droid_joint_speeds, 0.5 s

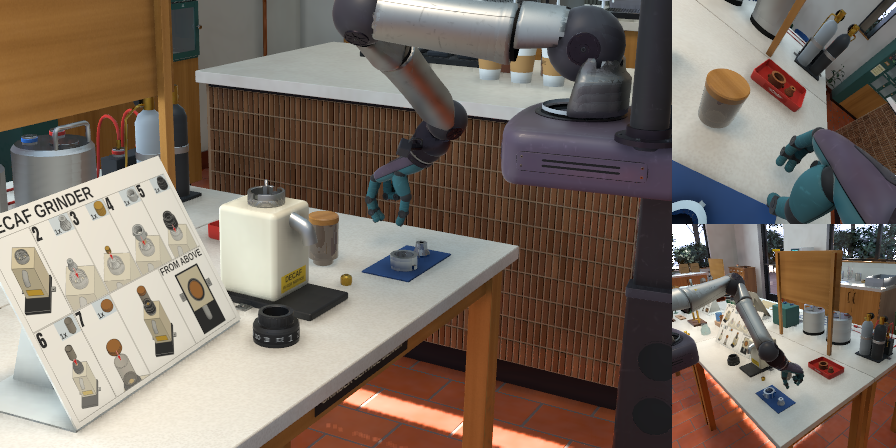R joints -7 84 -51 109 -38 -60 64, 459 -240 71, 0 -1 -100, 97 -23 0, 34, tips 15 23 124, 24 71 125, 6 72 125, -10 40 66, -22 39 60. Torso joints 846. Base. Camera -216 1616 675, 37 -88 -30, -92 -39 1

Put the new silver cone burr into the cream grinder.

[0.08, 0.11, 0.03, 0.16, 0.10, -0.27, -0.24, 0.65, 0.000, 0.000, 0.000, 0.000, 0.000, 0.000, 0.000, 0.000, 0.000, 0.000, 0.000, 0.000, 0.000, 0.000, 0.000, 0.003, 0.000, 0.000, 0.000]
